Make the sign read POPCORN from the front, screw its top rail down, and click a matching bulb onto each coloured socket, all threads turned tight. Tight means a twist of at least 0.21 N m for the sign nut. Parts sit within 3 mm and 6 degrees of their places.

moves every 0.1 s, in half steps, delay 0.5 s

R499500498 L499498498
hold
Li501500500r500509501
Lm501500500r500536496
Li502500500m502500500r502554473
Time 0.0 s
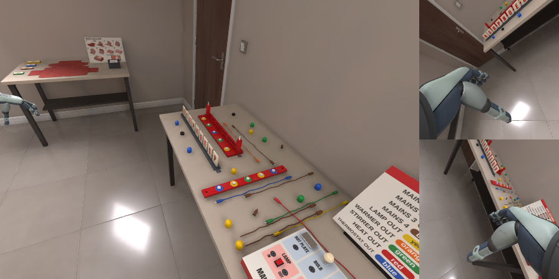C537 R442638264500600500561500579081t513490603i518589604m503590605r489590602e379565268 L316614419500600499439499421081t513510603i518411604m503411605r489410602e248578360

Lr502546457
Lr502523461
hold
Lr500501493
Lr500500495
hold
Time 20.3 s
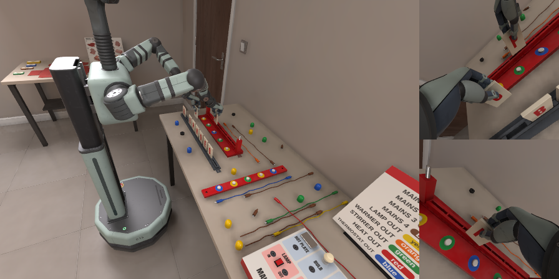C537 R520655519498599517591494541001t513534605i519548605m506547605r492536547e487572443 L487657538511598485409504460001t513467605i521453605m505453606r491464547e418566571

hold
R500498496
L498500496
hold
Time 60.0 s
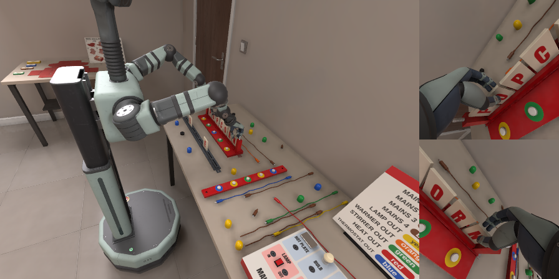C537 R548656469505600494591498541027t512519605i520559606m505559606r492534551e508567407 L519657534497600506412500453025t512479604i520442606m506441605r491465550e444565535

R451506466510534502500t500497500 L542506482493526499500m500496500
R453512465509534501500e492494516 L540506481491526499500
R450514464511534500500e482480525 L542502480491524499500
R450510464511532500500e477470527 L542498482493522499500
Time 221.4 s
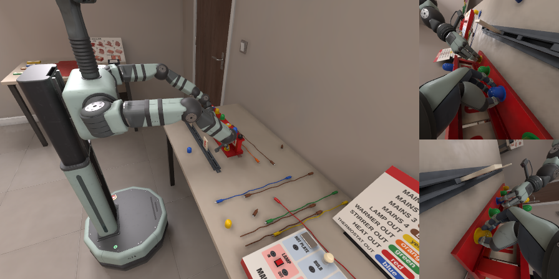C537 R534673461533592519459496591014t508522604i517545604m505552604r492536547e490585404 L518672503526596509460503592015t509477604i520449605m501451604r492464547e439591523

R506498504t499500500i500502500m500501500 L498498501
R505496502t499501500m500501500
Rt499499500i500505501m500503500
Rt500496499i499512501m500508500r500499502 Lt506468485i497516493
Rt502493500i500518501m500512501r500498505
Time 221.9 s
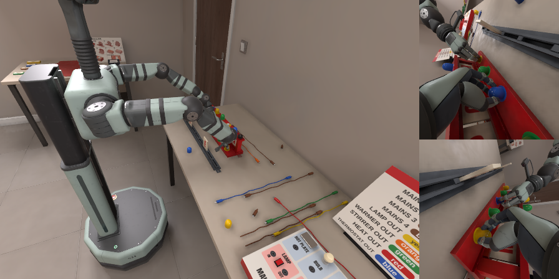C537 R535673462531593518459496591017t509519604i518545604m505552604r492536547e490583404 L518672503524597508460502592015t510477604i520449605m501451605r492464547e438588524

Rt503493499i500521499r500498506
Rt503498500i502511500m500505501r500499505
Ri502503500r500500504
Ri501497501
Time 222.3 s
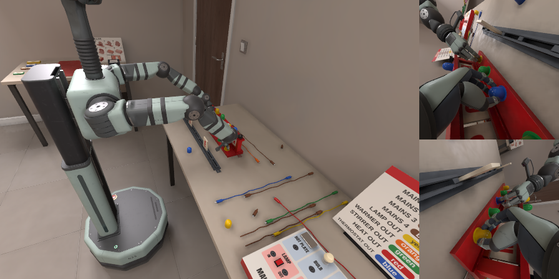C537 R535673462531593518459496591021t509518605i518548604m505554604r492536547e490582404 L518672503524597508460502592015t510477604i520448605m501451605r492464547e438588524

R500498500493500505500t501506500m501497500r500500502
R506494498485500515500i500495500m501495500 Lt505468486
R506494498484500518500i500495500
R501496497491502510500t500504500i500495500m500495500
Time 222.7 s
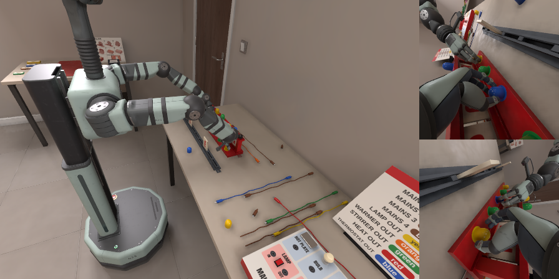C537 R536672462532593518459496591042t512512604i519568605m505565605r492534553e490582404 L518672503524597508460502592015t510477604i521448605m501451605r492464547e438587524

Ri500495500m500495500
R497498499500500500500t500503500i500495500m500495500
Rt500503500i500495500m500495500
Rt500503500i500495500m500495500
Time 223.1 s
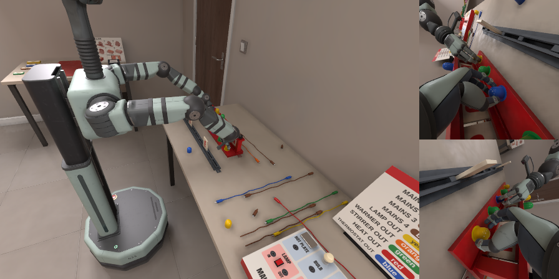C537 R537672462525596512459499591033t513517604i520563605m506562605r492534555e490585406 L518672503524597508460502592015t510477604i521448605m501451605r492464547e438587524

Rt500503501i500495500m499500500
Rt500503501i500499500m500501500
Rt500503499i500498499m500497499
Rt500509497i499494498m500493498r500500498
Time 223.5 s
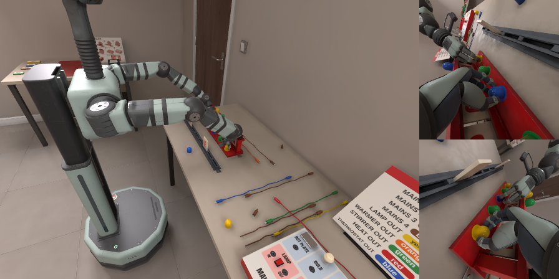C537 R537672461522597509460500592024t513520604i520557605m506556605r492534555e490585406 L518672503524597508460502592015t510477604i521448605m501451605r492464547e438587524

Rt501515495i499491497m499490497
Rt501515495i499490497m499491496r500500497
Rt502516495i499490497m500491496 Lt504468486m503515492
Rr500500498 Lt503472489i497514495m503513493
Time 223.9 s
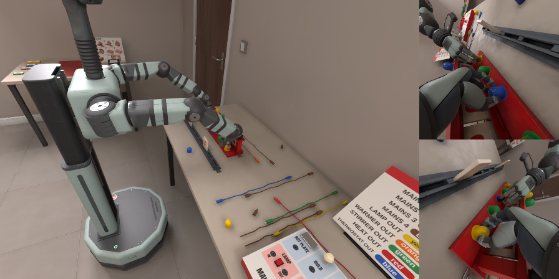C537 R537672461522597509460500592020t513523605i520555606m506555606r492534555e490585406 L518672503524597508460502592015t510477604i521448605m501451605r492464547e438587524

R497500499m500491497r500500498 Lt502475491i497512496m503512494
Rr500500498 L498498501t502478492i497511496m503511494
R497496497 L497494499t502479493m502510495
Rr500500498 Lt501480494i498511496m502510495
R497496499 L497494499t501481494m502510495
Li498510497m501509496
Rr500501498 Lt500482494
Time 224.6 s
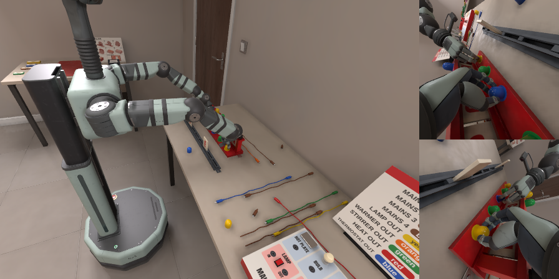C537 R537672462522597510460500592017t513524604i520553605m505554605r492534551e490585406 L518672503524597508460502592016t510477604i521448605m502450605r492464547e438587524

Li497509497
Rt501508498i499495499m500495498r500500499 L497496499t500491498i499505499m500505498
R497500497t500501500i500500501m500499500r500499501 L497500499t500501500i500501500m501500500
R497502497t500499500i500501500m500501500 Li501500500
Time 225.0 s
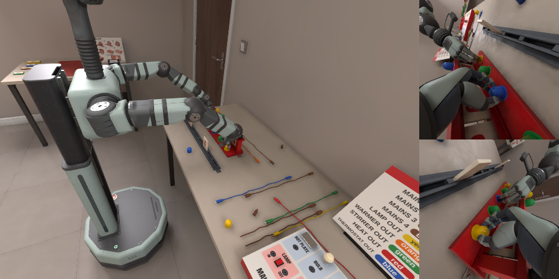C537 R537672462522597509460500592017t513524604i520554605m505554606r492534549e489585406 L519671503524597508460502592016t511477604i521448605m504449605r492464547e438587524

Li500499500m500499500
Rt500499500i500501499m500501500 L496502500t500501500m500499500
Rt500499500 Li499499500m500498500
R495490498t500495500i500505500m500505500r500500501 L495492498t500505499i500495499m500494499
R490468498t500491500i500510500m500510499r500500503 L493478499t501507500i500490499m500489499r500501504
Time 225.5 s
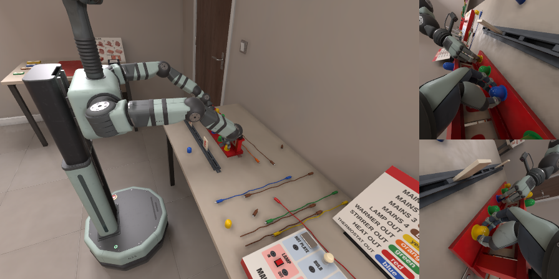C537 R537672461522597510460500592020t513523604i521555606m505555606r492534548e490585406 L519671503524597508460502592019t511479605i522447606m504448606r492464547e438587524

R489456485500502500500t500489500i499512500m500513499r500500504 L491466495500498500500t502509500i499488499m501487499r500502505
R490458465499506503500t500488500i499512500m500512499r500500505 L487460490498496501500t502509500i499488500m501488500r500502506
R494468440500510504500t500492500 L482458482498490501500t501508500i499491500m501490500r500501505e488468514
R497476415500516504500i500504500m500503500 L476458469497484503500m500494500
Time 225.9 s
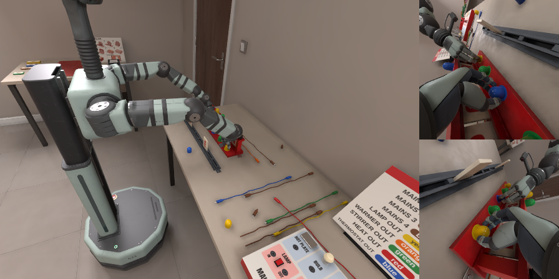C537 R537671461522597509460500592023t513521604i521557605m505557606r492534549e489585406 L518671503524597508460502592023t510481604i521445606m504445606r492464547e438587524

R496482398500520504500r500500501e497460432 L467462457495480504500m500497500r500500502
R494484392500522506500e496468428 L461466449495478504500
R494486392501522508500r500500501 L459468448494476507500r500500501
R496490393499524507500 L461474449494474507500
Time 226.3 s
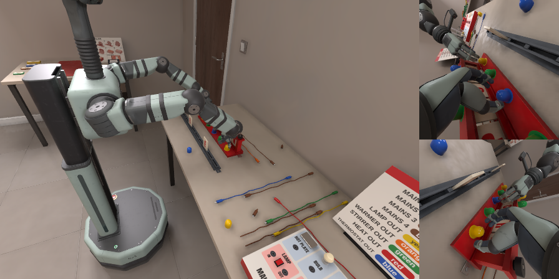C537 R535663454521597508464500593050t513508604i520571605m505571605r492534554e489574401 L516663501523597508456503590047t512491604i521431605m505431605r492466553e435579527

R496494393499526507500 L462480451493474505500
R494494392499526509500 L462484451493476505500
R494496392499526509500 L463486453493476505500
R493498390499528507500 L463488453494474507500
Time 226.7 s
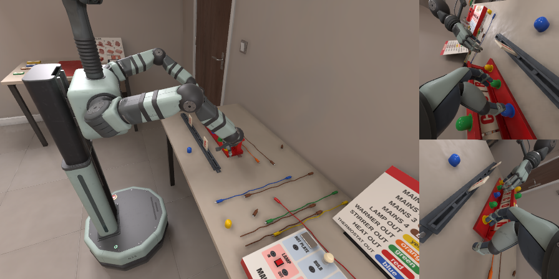C537 R534660431518598506479498598052t513507604i520572605m505572605r492534555e487565386 L509656491518598508442504581052t512493604i520429605m505428605r492466555e431570529

R494498392499528507500 L461492453496474506500
R495498394500526506500 L460496452495476504500e508494484
R494502392500526506500 L460500452493476505500
R492504393499526509500 L460506452493474505500
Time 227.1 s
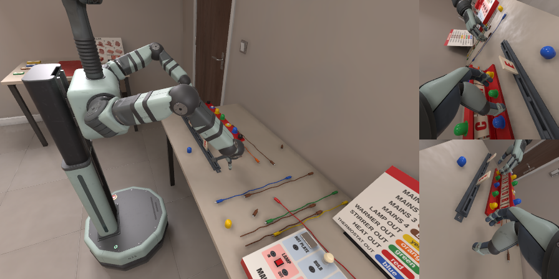C537 R533659408512599502499498600052t513507604i520572605m505572605r492534556e484561372 L501653480512599506427504569053t512494604i520429605m505428605r492466555e430564528

R495504394499524507500 L462514451493474505500
R495508394500522506500 L462526451494476507500
R494512396500520506500 L465538458496478506500
R494516398498520505500 L474548470495480504500
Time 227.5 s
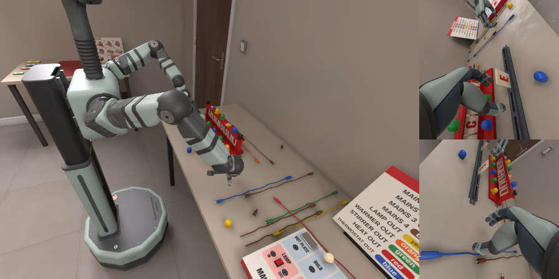C537 R532660384507600501520498598052t513507604i520572605m505572605r492534556e479561359 L493652469506600504416503553053t512494604i520429605m505428605r492466555e431562524

R494522418499516503500 L483550481494484502500
R495526448499510503500 L491544493496488502500
R496522476 L496530500498492501500e513530495
R497510493500502500500 L496514502
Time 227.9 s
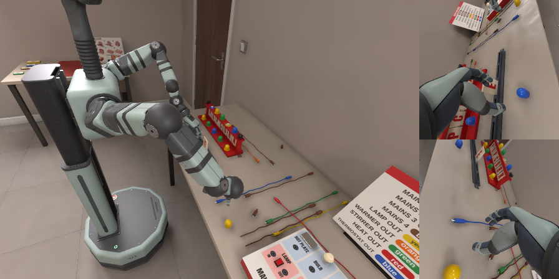C537 R531662361502600500536499593052t513507604i520572605m505572605r492534556e475566347 L485657459501600501407501537053t512494604i520429605m505428605r492466555e437563516

L496502502500500500500
R496496502
L498498501
hold
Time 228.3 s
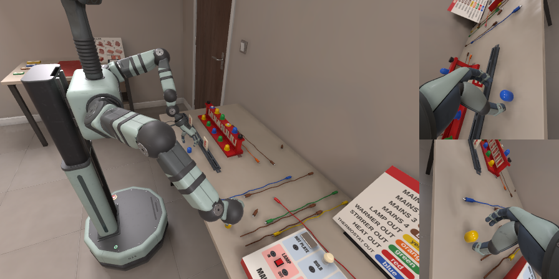C537 R530667348499600500543501590052t513507604i520572605m505572605r492534556e473573342 L483667456499600499404500528053t512494604i520429605m505428605r492466555e441570513

hold
R498496505
hold
L499498503
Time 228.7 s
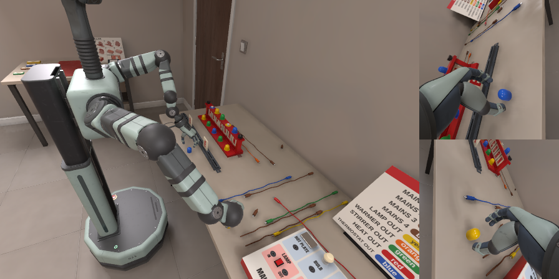C537 R530668348499600500544500590052t513507604i520572605m505572605r492534556e473574341 L482667456499600499404500528053t512494604i520429605m505428605r492466555e441570513

hold
hold
R496506502t500503500i500498500m500498500 L497506499t501498500i500503500m500502500
R494514500t500506500i500495500m500495500 L497516497t500494500i500506500m500505500
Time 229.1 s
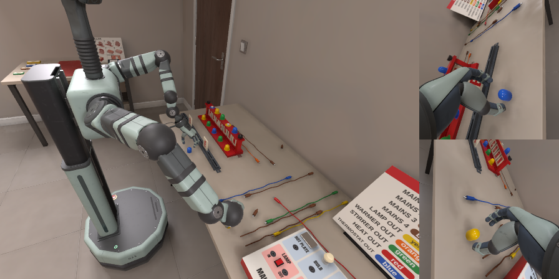C537 R530667348499600500544500590052t513507604i520572605m505572605r492534556e473574342 L483667456499600499404500528053t512494604i520429605m505428605r492466555e441570513

R494524500 L497524497
R496528502t500505500i500495500m500495500 L497528499t500495500i500505500m500505500
R496526500t500504500i500495500m500495500 L496528502t500496500i500505500m500505500
R496520500t500504500i500495500m500495500 L496522502t500496500i500505500m500505500
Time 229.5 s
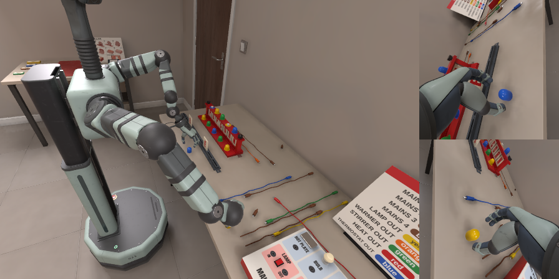C537 R530668348499600500544500590052t513507604i520572605m505571605r492534556e473574342 L483668456499600499404500528052t512493604i520429605m505428605r492466555e441571513

R496510502t500504500i500495500m500495500 L498510501t500496500m500505500
Rt500504500i500495500m500495500 Lt500496500i500504500m500505500
Rt500504500i500495500m500495500 Lt500496500i500504500m500505500
Rt500504500i500495500m500495500 Lt500496500m500505500
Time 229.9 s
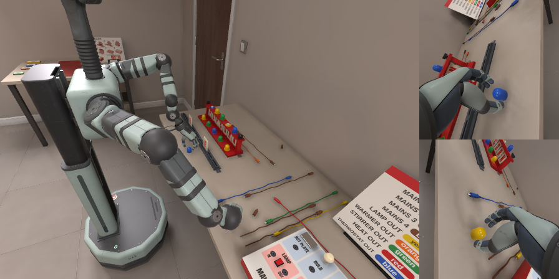C537 R530674348499600500544500590040t513513604i520565605m505565605r492534556e474579341 L483673456499600499404500528040t512487604i520436605m505434605r492466555e442575512

Rt500504500i500495500m500495500 Lt500496500i500504500m500505500
Rt499504500i500494500m500495500 Lt500496500i500504500m500505500
Rt499504500i500494500m500495500 Lt500496500m500505500
R497494503t500499500i500494500m500495500 L496496502t500496500i500504500m500505500
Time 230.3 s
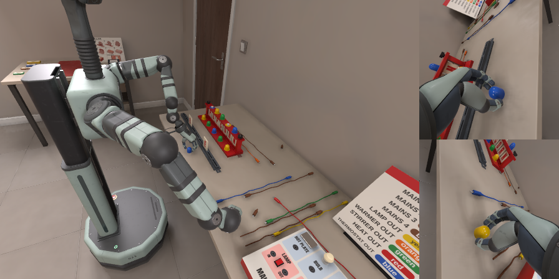C537 R530676348500600500544500590029t513517604i520559605m505559605r492534556e474580341 L483675456499600499404500528030t512483604i520441605m505441605r492466555e443576512

R498480510t501504499i499498499m500499499 L497486503t500501500i500504500m501500500
R498464522t502512497i499496498m500497498r500500498 L500474506m500499500
R501454549t502520494i499495497m500495497 L504466520t500493498i499501499m500503498
R501452575i499493497m500494497r500500497e507444532 L508462536t501485497i499503499m499507498r500500497
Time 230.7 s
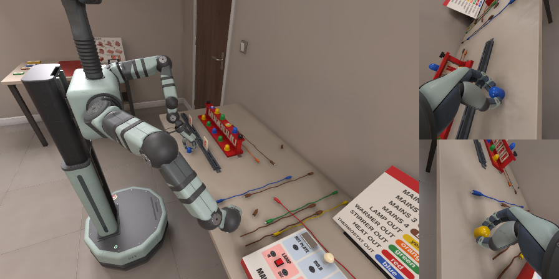C537 R530676348500600500544500590021t512520605i520554606m505554605r492534556e474580341 L483675456499600499404500528021t513479604i520445605m505446605r492466555e443576512

R503454594t501517495i499491497m500492497e508444540 L515460552t501487497i499502499m500506498
R502456603t501516496r500500498e510448546 L519460561t501488497i499504499
R503458605r500500498 L521462565i499505498m500507497r500500498
R505460604r500500498 L520466570t501488497r500500498
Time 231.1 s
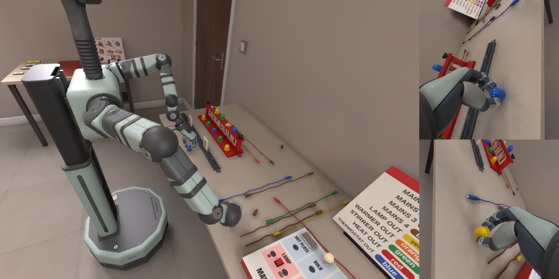C537 R530670353500600500544500590019t513522604i520553605m505553605r492534554e474573344 L483670458499600499404500528021t512480605i521447605m505446605r492466555e441573513

R503464605 L520468570r500500498
R504464607r500500498 L522466569i499505499r500500498e467492540
R504466607 L523468571t501487497r500500498
R502466608 L522470573r500500498
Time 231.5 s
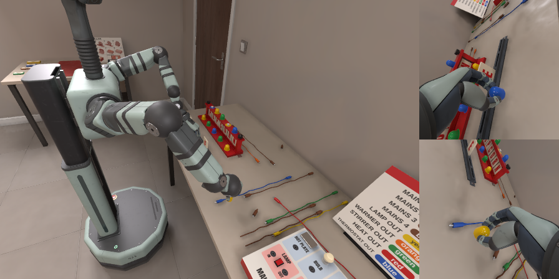C537 R531661375500600499544501590018t513523604i521553605m506554605r492534552e476561353 L488662470500600499404500528018t513477604i520446605m505447605r492466552e435566522

R502468608r500501498 L521470571i499506498r500499498
R502470608 L520472570t501486496m500508497
R502472608 L523472571
R502470608 L523474571r500499499
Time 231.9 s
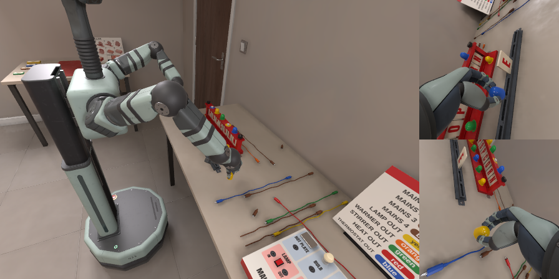C537 R533653398500600499544501590018t513522604i521553605m506554605r492534550e478553365 L493655485500600499404500528018t513477604i520446605m505447605r492466550e427564531

R504472607t502516495r499501499 L523474571t501485496
R502474610 L522474573i499506498
R502476608 L522476573i499507498m499509496r500499499
R504476607 L523478571t501484495
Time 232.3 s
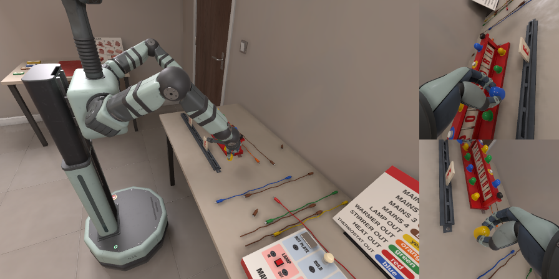C537 R534647421500600499544501590018t513522604i521553605m506554605r492535548e479549378 L499650501500600499404500528018t513477604i520447605m506447605r492465548e422562536

R504478607 L523480571
R502480608 L523480571
R502484610 L524482572
R502490610 L523486571
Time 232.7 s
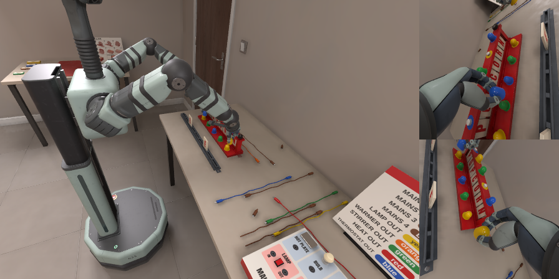C537 R536642444500600499544501590018t513523604i521553605m506554605r491536547e479549393 L504644517500600499404500528018t513477604i520447605m506447605r492464547e419562538

R503498605 L519492561
R502506597 L516500550
R500520567 L509510533
R499530535 L504516516
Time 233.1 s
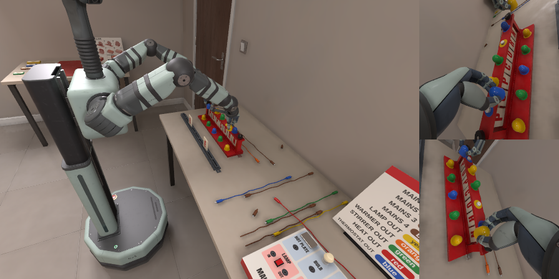C537 R537638468500600499544501590018t513523604i521553605m506554605r491536547e479553408 L510640533500600499404500528018t513477604i520447605m505447605r492463547e420564538

R498520512
L498502496
hold
L497498497
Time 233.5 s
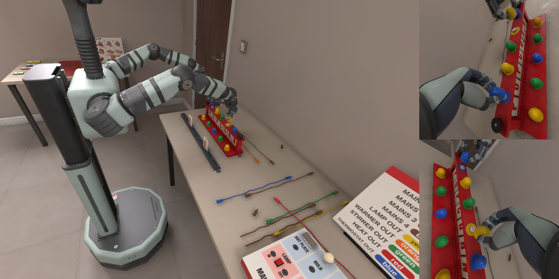C537 R538640489500600499544501590018t513523604i521553605m506554605r491536547e479564421 L514641544500600499404500528018t513477604i520447605m505447605r492463547e424569537

hold
hold
R500500496t503516495m499491496r500501500
R500500494 L498496494
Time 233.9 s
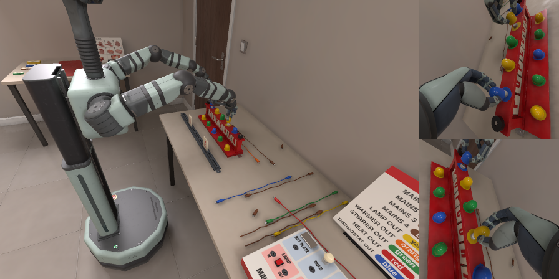C537 R538643490500600499544501590018t513523604i521553605m506554605r491536547e479567423 L514642545500600500404500529018t513477604i520447605m505447605r492463547e424570537

R499498492
hold
L497498497
hold
R497500499t502522492i497488496m499489495 L498500496t501479493i498510497m500512495
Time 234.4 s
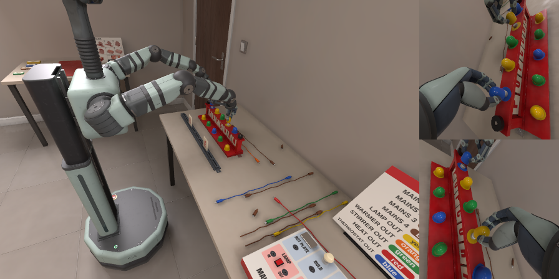C537 R539643490500600499544501590018t514523604i521553605m506553605r491536547e479567423 L514643545500600500404500528018t513477604i520447605m505447605r492463547e424570537

R497508499500500496500t503531486i497484494m499485492 L502506495505500496500t503470487i498515495m499516492r500500501
R497514499501500493500i497483494m499484492 L504512494508500494500t503469486m499517491
R497514497502500495500t503531486i497482493 L500514496t504468486i497516494m499518491
R497512497t502531486 L498514496
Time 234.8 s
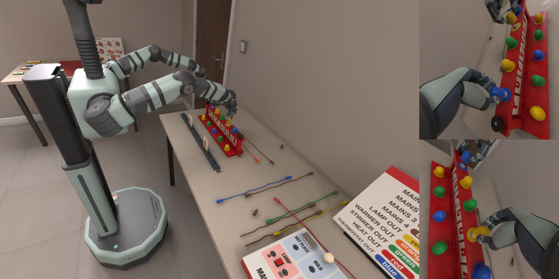C537 R539643490500600499544501590018t514522604i521553605m505553605r491537547e479567422 L514642545500600500404500528018t513477604i520447605m505447605r492463547e424570537

R498514496 L497514497
R499516498 L497516499t503470486i497518492m504513493r500500499
R499516498 L497518499
R498516496 L499518498
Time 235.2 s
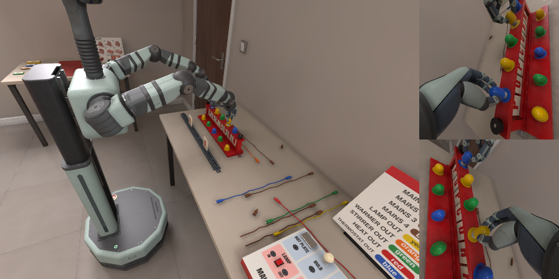C537 R539645490504600500544499590017t515524604i520554605m503553605r491537547e479567423 L515645544503600503404502528014t512475604i521447605m501450604r492463547e424571537

R500522496 L499524498
R501528497t501530486i499481493 L499530498
R501536497 L500536500
R501540497 L500540500t504469485i497516494m504512494
